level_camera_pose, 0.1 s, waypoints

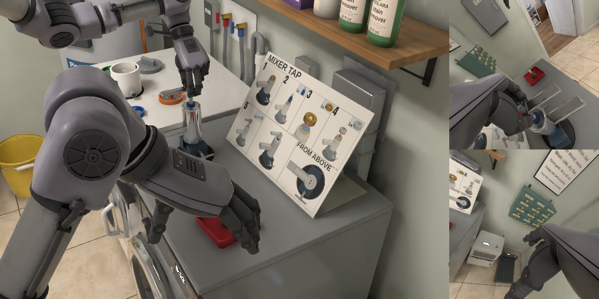R -33 418 403, 0 100 0, 99 0 15, 96, tips 15 -12 123, 26 105 124, 5 106 125, -16 106 122, -40 102 103. L -102 598 1104, 0 100 0, -47 0 88, 20, tips 15 -31 124, 22 -65 125, 5 -66 125, -12 -43 56, -28 -40 51. Base. Camera 822, 0 59 81, 100 1 0
R492605351500600500599500515096t500500500i500500500m500500500r500500500l500500500 L474649526500600500453500588020t500500500i500500500m500500500r500500500l500500500 B500500500

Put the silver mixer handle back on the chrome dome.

L474651526500600501452499588006t503470487i499516495m500517493l500501501
